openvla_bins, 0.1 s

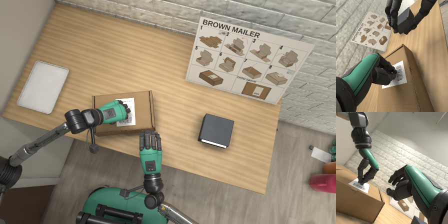R -84 90 877, -10 -70 70, -4 -70 -71, 16, tips 15 31 124, 21 62 126, 4 62 125, -13 63 122, -27 65 109. L -179 19 951, 7 5 100, -94 34 5, 0, tips 14 -43 123, 22 -51 126, 4 -50 125, -12 -51 121, -28 -53 110. Base. Camera 1874, 0 -25 -97

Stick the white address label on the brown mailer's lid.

128 128 128 128 128 128 43 128 128 128 128 128 128 128 128 128 128 128 128 128 128 128 128 127 127 128 128 128 0 128 128 128 128 128 128 128 128 128 128 128 128 128 128 128 128 128 128
